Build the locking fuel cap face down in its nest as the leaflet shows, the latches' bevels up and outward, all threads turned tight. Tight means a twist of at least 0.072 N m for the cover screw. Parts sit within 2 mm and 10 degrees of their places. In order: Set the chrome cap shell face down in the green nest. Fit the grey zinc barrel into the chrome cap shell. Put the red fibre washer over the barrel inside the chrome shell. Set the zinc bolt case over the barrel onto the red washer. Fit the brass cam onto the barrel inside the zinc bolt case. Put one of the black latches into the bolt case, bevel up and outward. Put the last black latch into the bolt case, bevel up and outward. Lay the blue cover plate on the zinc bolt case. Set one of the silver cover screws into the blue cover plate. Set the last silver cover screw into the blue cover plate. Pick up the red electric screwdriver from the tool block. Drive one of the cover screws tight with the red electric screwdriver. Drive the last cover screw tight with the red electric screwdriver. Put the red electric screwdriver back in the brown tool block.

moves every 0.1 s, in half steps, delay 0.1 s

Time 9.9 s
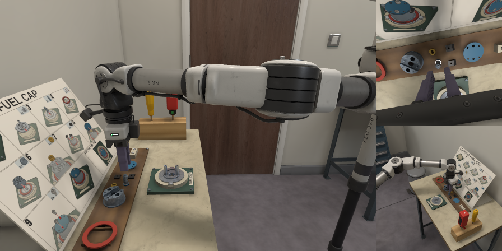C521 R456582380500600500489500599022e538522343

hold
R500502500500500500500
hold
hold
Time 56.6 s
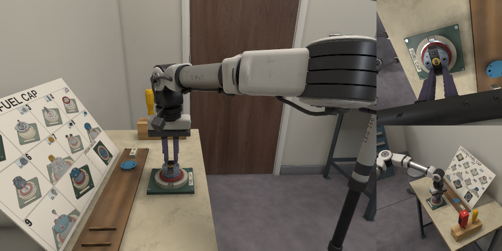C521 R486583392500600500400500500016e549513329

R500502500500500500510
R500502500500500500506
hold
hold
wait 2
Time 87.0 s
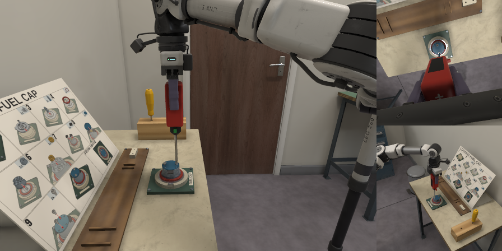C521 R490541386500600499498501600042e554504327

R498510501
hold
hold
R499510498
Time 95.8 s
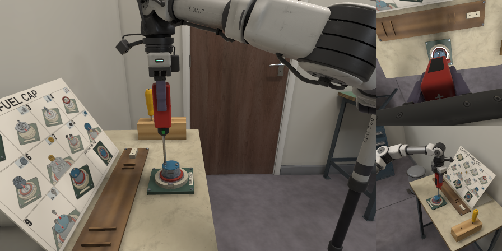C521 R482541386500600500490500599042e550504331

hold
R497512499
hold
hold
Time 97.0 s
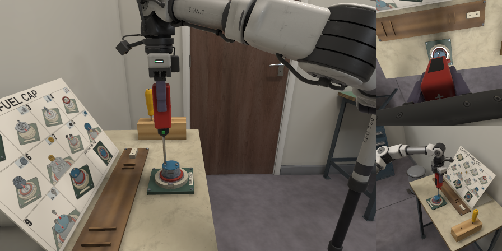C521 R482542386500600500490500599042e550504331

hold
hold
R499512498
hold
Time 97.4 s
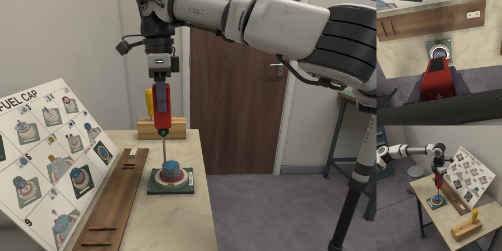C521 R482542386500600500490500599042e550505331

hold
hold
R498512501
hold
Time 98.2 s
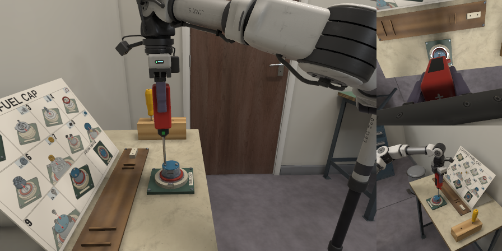C521 R482542386500600500488500599042e550505331

hold
R498514501
hold
R498512501
hold
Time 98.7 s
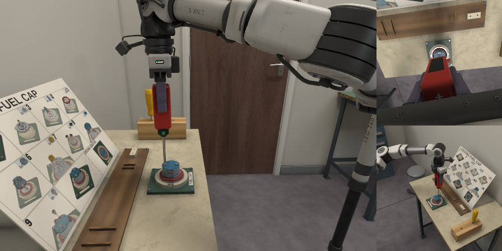C521 R482542386500600500488500599042e550505331

hold
hold
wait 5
R500510500500496500500
R500510500500490500500
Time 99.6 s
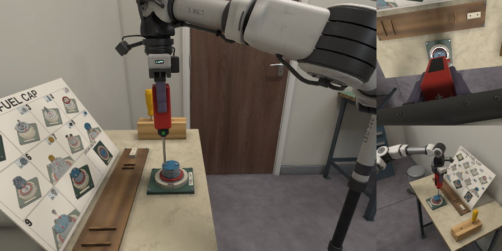C521 R482542386500600500487500599042e550504331

R497506499500490500500
R497502499500492500500
R500496500
R500488500
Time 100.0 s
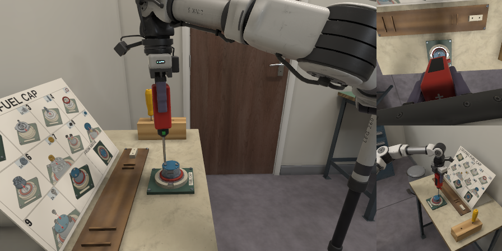C521 R482542386500600500481500598042e550504331

R500472500
R501462502
R501460515
R500466534500502500500
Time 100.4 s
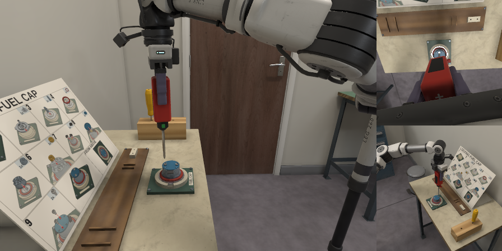C521 R482536387500600500481500598042e550501333

R500478561500504500500
R501490583500506500500
R499496598500508500500
R501498604500508500500
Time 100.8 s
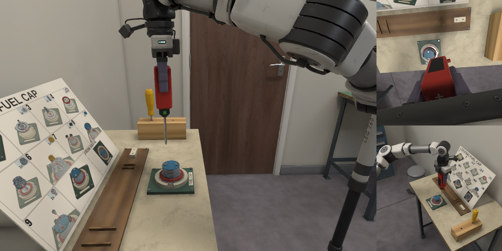C521 R482533403500600500486500599042e545499344

R502498607500508500500
R502498607500508500500
R502498607501508502500
R501498606501508502500
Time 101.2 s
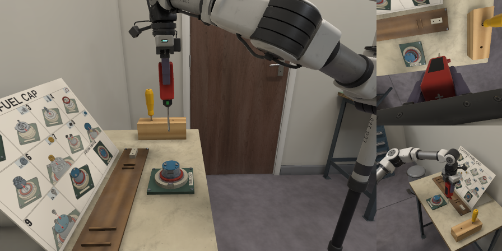C521 R483533427500600500492500600042e538498360

R501498606500506500500
R501498608500506500500
R501500604501508502500
R501500597501508502500
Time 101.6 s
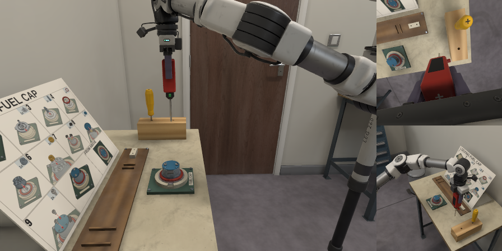C521 R483533450501600500497500600042e535498380

R502504580501506502500
R502510564501504502500
R500518538
R500520518500502500500
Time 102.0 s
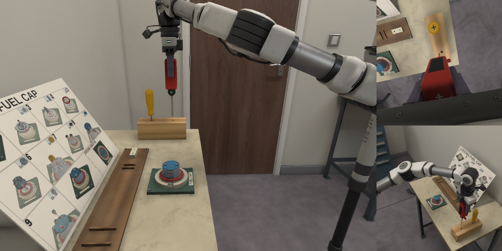C521 R483535464500600500500500600042e534500393

R500512504
hold
hold
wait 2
R500498500500498500500
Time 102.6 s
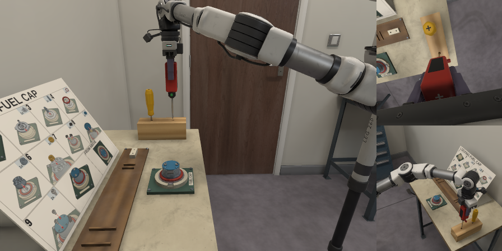C521 R483537464500600500501500600042e534501394

R500500500502496499500
R500508500
R500518500
R502530499
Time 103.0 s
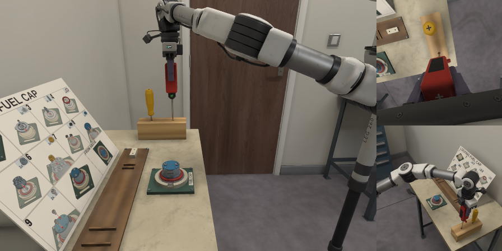C521 R483540465500600501499499600042e534502393

R502538499
R500544500
R500544500
R500538500
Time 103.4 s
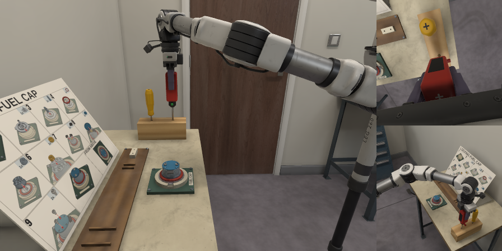C521 R483549465500600500499500600042e532506390

R500532500
R501522502
R501514502
R500506500
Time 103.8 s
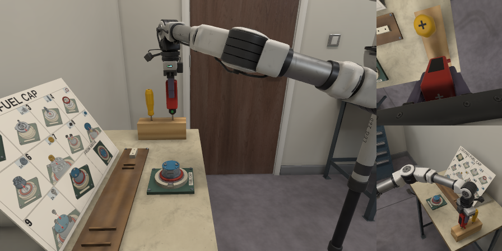C521 R483555465500600500499500600042e531509389

hold
R500500500
hold
R501502502500500500524
hold
R500502500
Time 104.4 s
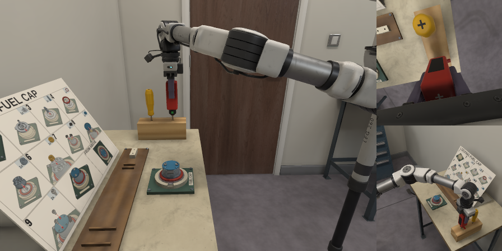C521 R483555465500600500499500600042e531509389

hold
hold
hold
R500498500
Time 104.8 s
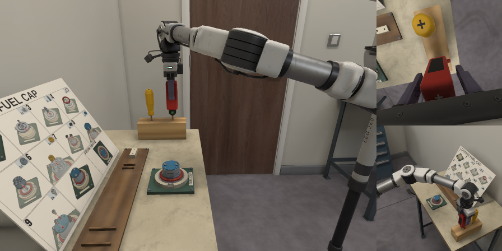C521 R483555465500600500499500600066e531509389

R500484500
R500466500
R500444500
R500426500
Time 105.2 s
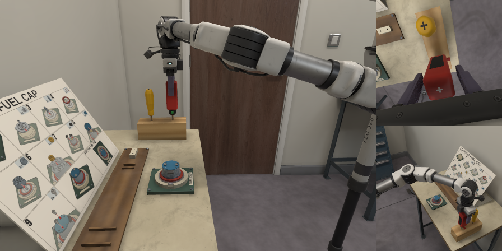C521 R483548465501600500499500600066e532506391

R500416500
R501418497498500501500
R502434483
R502452465
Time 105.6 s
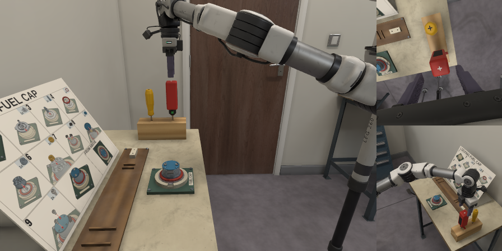C521 R483532463500600500499500600066e535498394

R501470454
R502486452
R502494461
R500496475
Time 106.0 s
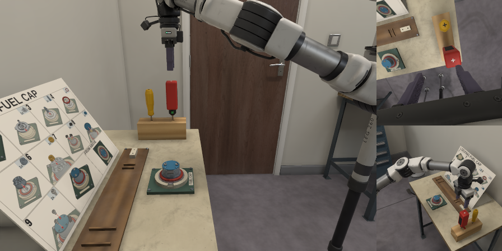C521 R484527454500600500499500600066e536496385

R501498488
R500500496
hold
hold
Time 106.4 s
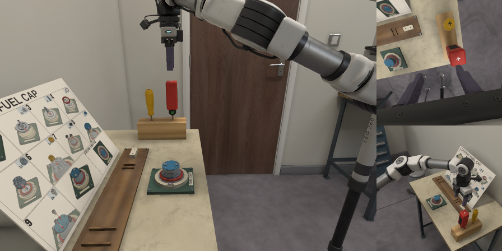C521 R484527452500600500499500600066e536496384

hold
hold
hold
hold
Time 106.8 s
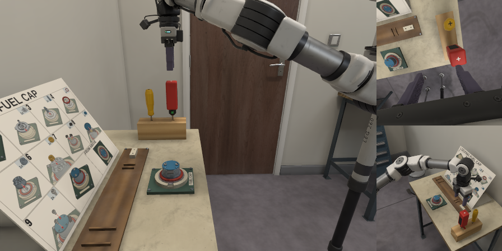C521 R484527452500600500499500600066e536496384

hold
hold
hold
hold
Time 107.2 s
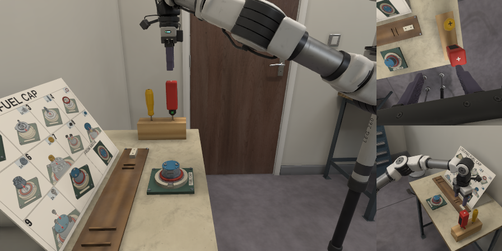C521 R484527452500600500499500600066e536496384

done
